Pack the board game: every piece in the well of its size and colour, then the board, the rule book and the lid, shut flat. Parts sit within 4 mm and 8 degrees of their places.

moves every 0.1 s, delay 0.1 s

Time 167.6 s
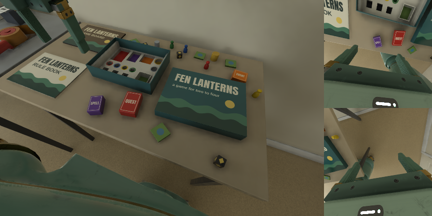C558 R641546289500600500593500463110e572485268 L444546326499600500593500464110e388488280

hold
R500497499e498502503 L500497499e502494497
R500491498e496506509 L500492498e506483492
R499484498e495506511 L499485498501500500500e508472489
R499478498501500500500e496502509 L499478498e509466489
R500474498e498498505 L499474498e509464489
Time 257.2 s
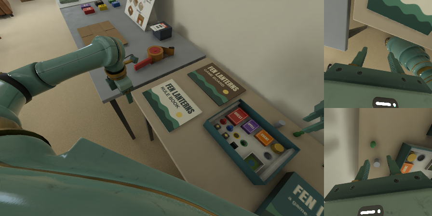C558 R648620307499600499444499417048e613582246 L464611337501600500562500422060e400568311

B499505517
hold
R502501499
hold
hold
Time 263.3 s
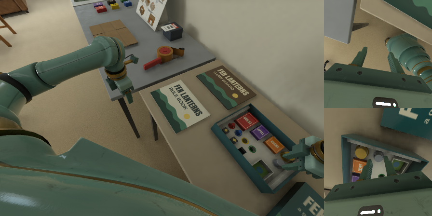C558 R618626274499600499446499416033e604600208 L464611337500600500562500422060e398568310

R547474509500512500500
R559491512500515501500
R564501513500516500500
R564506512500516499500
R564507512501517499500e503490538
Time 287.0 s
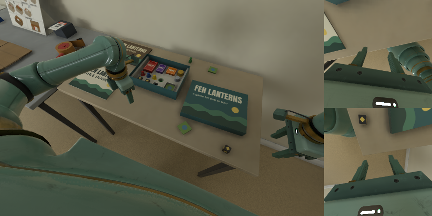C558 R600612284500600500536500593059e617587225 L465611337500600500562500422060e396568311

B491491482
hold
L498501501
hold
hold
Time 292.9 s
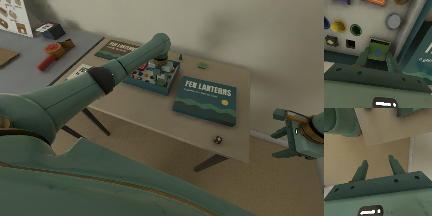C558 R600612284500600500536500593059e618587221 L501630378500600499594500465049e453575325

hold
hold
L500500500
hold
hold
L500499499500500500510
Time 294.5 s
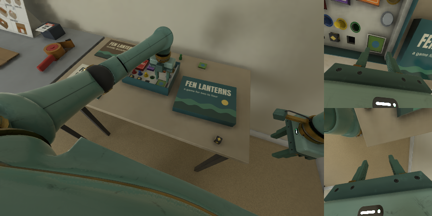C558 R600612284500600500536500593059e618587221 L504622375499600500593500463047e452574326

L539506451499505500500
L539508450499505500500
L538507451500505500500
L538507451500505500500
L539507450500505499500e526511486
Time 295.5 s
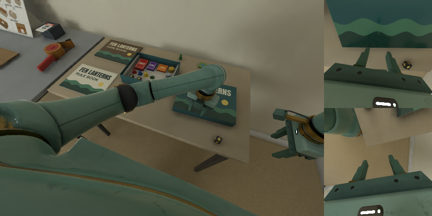C558 R600612284500600500536500593059e618587221 L544627325499600501586501448047e474583314

L537506451500505499500
L535506454500504499500
L529505463500503499500
L520503474500503499500
L509501488
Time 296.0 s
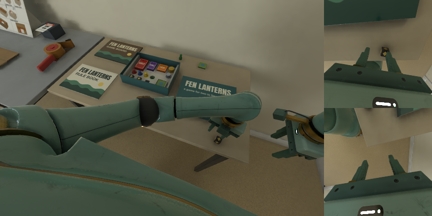C558 R600612284500600500536500593059e618587221 L562631302500600501582501442047e490583302

L502500496
hold
hold
L501505499500498500500
L501511498500496500500
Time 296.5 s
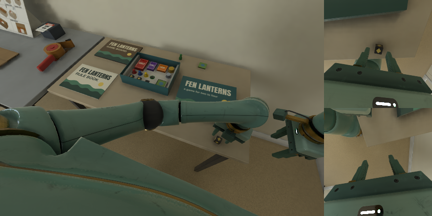C558 R600612284500600500536500593059e618587221 L565631299500600501581500441047e493583300

L500514498
L500512499500499500460
L500508500500499500460
L500503500500499500465
L500502500500500500500
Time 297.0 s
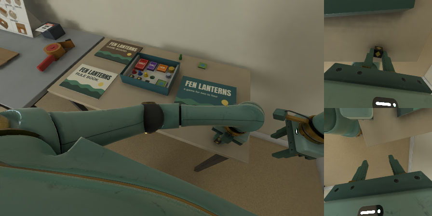C558 R600612284500600500536500593059e618587221 L565637298500600501583500444024e493584298

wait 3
L499502500
hold
hold
L498490501
L494478505
L482471519500498500500
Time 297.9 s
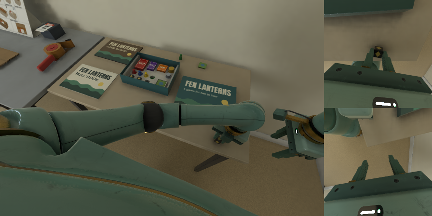C558 R600612284500600500536500593059e618587221 L565634298500600501583500444024e493584298

L468474533500497500500
L458481544499497500500
L453488548500497501500e459500528
L452492549500496501500e457500524
L452493549500496501500e457498521
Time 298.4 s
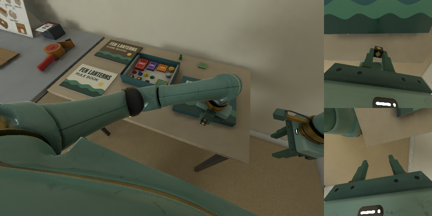C558 R600612284500600500536500593059e618587221 L546624317501600501586500448024e478584311

L452493550500496501500e458496519
L452494549500496501500e460495516
L452494548500496500500e462494513
L452493548500496500500e464493510
L452493548500497500500e468492508
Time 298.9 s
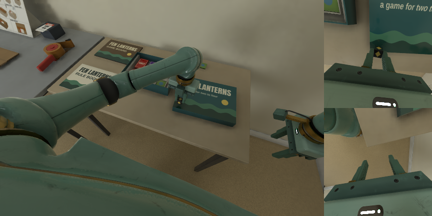C558 R600612284500600500536500593059e618587221 L521620343501600500589499455024e456582320

L453493548500497501500e472492507
L453493548501496501500e476491506
L453493547501496500500e479490505
L452494547500496500500e483489505
L454498546500496500500e488490505
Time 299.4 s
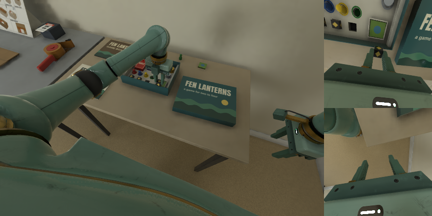C558 R600612284500600500536500593059e618587221 L497617368501600500592500460024e442577324

L461510539e494496502
L469523530501498501500
L481530517
L492528508
L499517502
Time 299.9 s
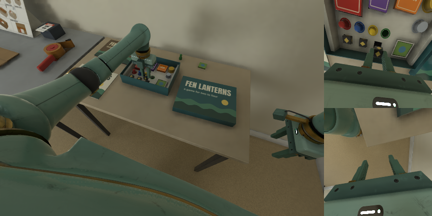C558 R600612284500600500536500593059e618587221 L481626384500600500593500464024e440575325

hold
hold
L500500499
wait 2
L501500499
hold
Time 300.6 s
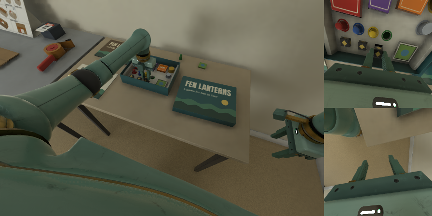C558 R600612284500600500536500593059e618587221 L481629384500600501593500464024e440577324

hold
hold
L500502500
L500505500
L500508499501500500500
L500509499
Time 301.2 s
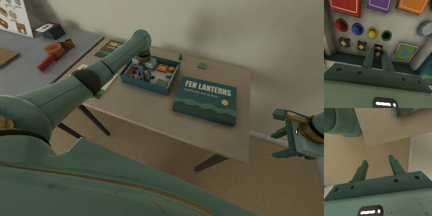C558 R600612284500600500536500593059e618587221 L481630384500600501593500464024e441577324

L500510499
L500510499
L500507500
hold
hold
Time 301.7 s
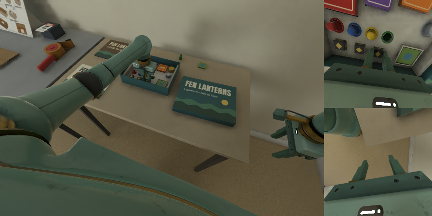C558 R600612284500600500536500593059e618587221 L481635384500600501593501464024e441579323

hold
L500500499500500500510
L500500499500500500508
hold
L499499500
L499493500
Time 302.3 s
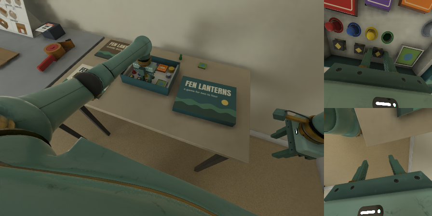C558 R600612284500600500536500593059e618587221 L481635384500600502593501464032e441579323

L499482500
L489474501500496500511
L471470503500490500500
L453474505499484500500
L443483505499481500500
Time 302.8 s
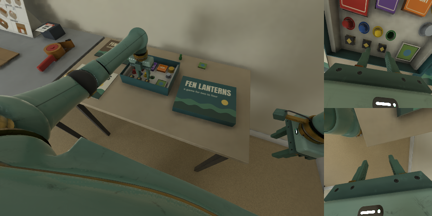C558 R600612284500600500536500593059e618587221 L475626385500600502595501470043e435576324

L446490504499482500500
L459494503500486500500
L475496502500491500500
hold
L498499500
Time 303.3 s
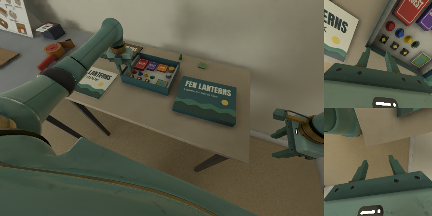C558 R600612284500600500536500593059e618587221 L453620387500600501600500497043e421573322

hold
hold
B501501498
B503504492
B507508485
B512512477
